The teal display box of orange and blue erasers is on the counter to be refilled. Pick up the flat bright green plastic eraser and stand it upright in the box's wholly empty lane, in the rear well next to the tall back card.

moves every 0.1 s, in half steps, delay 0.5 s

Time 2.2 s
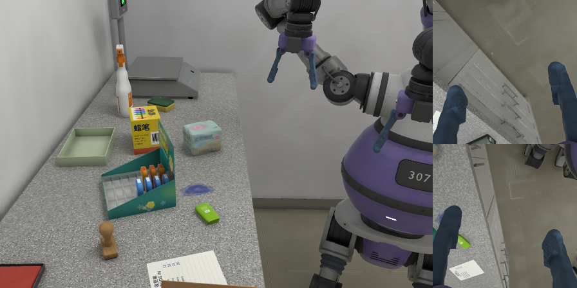C528 R552584496500600500592500461100e546548574 L600596425500600500592500462100e679553422

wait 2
R494500499498504499500
R487502501495512496500
R478502499493518495500
R468504499492524492500e485528511
R461506499489532489500e477540514
R453512497488536486500e476546516
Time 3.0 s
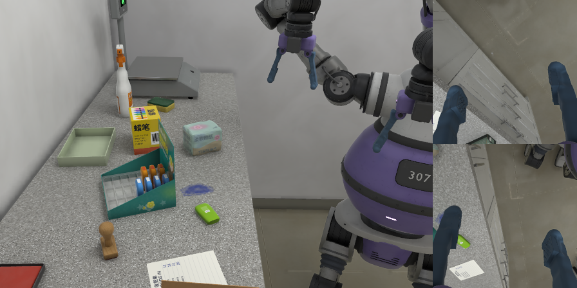C528 R552584496500600500592500461100e546548574 L600596425500600500592500462100e679553422

R447516497488542486500e475550513
R443524495490546483500e472558510
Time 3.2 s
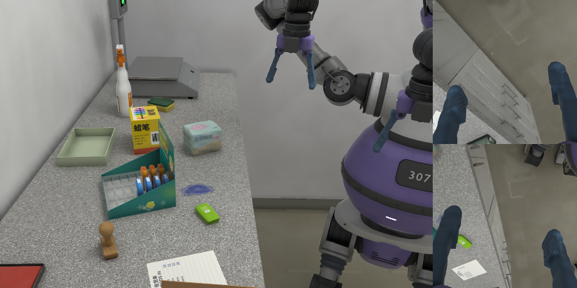C528 R551584496501600498590498457100e545549575 L600596424500600500592500462100e679553422

R440532492492548479500e470560504
R438540487493550475500e466566498
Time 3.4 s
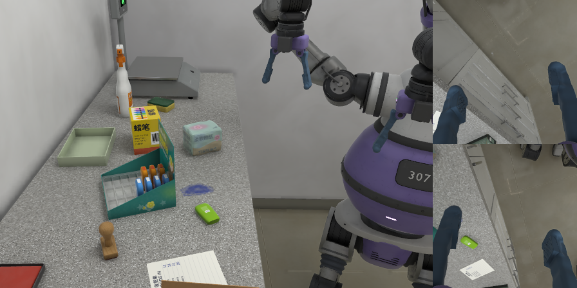C528 R546584496505600494584492447100e542554577 L600596424500600500592500462100e679553422

R439548480496554474500e463570489
R442556473500554474500e463570480
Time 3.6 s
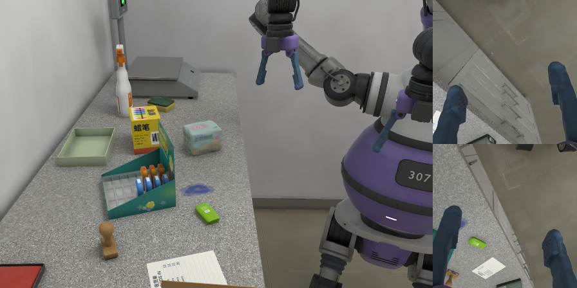C528 R540586496509599488575485436100e540560578 L600596425500600500592500462100e679553422

R446562464505552474500e461568468
R452568455511550474500e461564459
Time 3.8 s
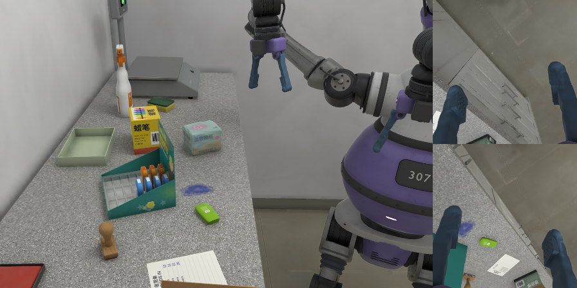C528 R534589495514597482560477424100e536567579 L600596425500600500592500462100e679553422

R459572448515548476500e462558451
R469572441518546479500e465548446
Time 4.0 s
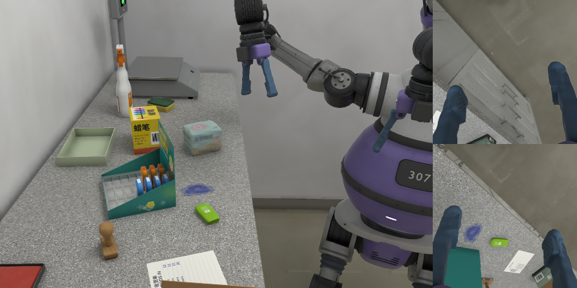C528 R527594494520595476541470414100e532575578 L600596425500600500592500462100e679553422

R476570435520544483500e468540438
R482566431523542486500e472532429
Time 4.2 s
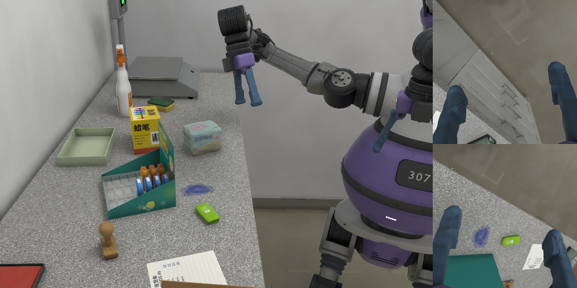C528 R520600490525593472519467408100e528583575 L600596425500600500592500462100e679553422

R486560431525540491500e475522426 Le500500500
R488552432525538498500e478512425
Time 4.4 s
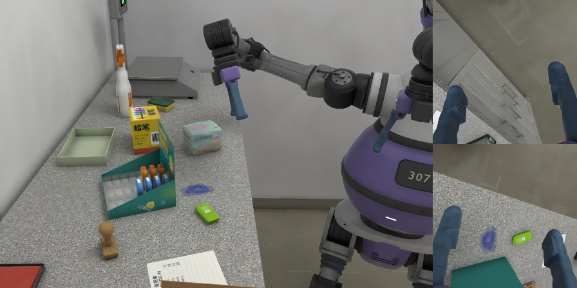C528 R515608485529591471498470404100e523589569 L600596425500600500592500462100e679553422

R488544432526538505500e483500423 Le502500501
R491540440525536507500e489490430 Le502500501
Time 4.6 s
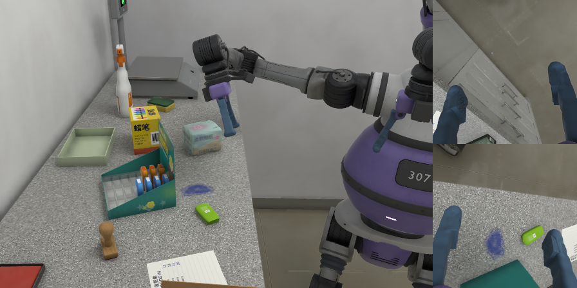C528 R512616478532591472479479405100e520594562 L600596425500600500592500462100e679553422

R488528447523534512500e493488434
R487520455520532515500e497480440
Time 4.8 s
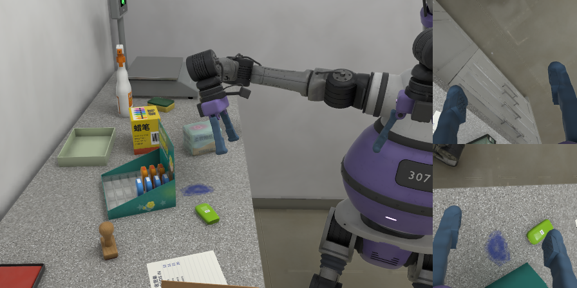C528 R510624470533592476463489408100e517597554 L600596425500600500592500462100e679553422

R487514460517528516500e500474450
R484506465514526517500e502474455
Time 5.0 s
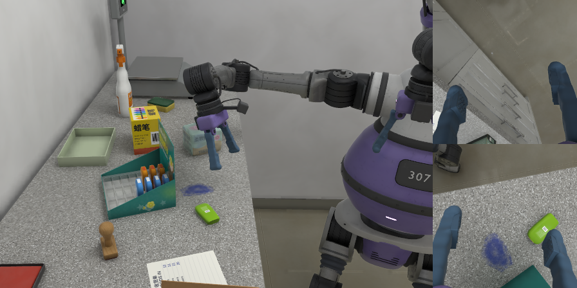C528 R509629463530594481450498413100e515597545 L600596425500600500592500462100e679553422

R482502471512524518500e503478462
R483498478508520517500e503484468
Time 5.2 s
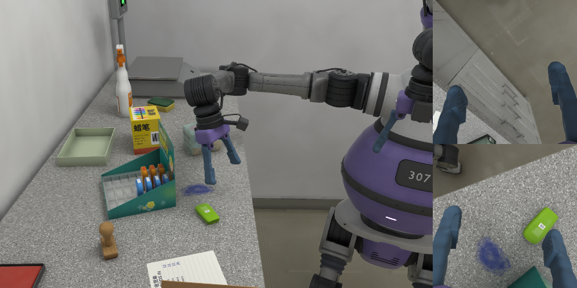C528 R507633456525596487439505421100e514596537 L600596424500600500592500462100e679553422

R487496484505516513500e503484477
R489496489504512511500e503482482
